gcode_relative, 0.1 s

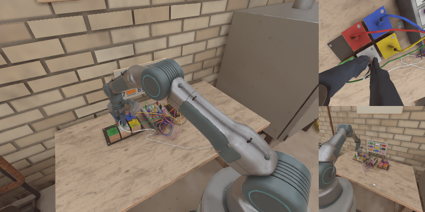R 707 183 100, -3 -3 -100, -77 -64 4, 10. Base. Camera 45 324 760, 66 -40 -64, -54 -84 -3

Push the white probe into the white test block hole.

G91 G1 X-0.5 Y-0.5 Z-2.7 A0.0 B0.0 C0.0 S0.3
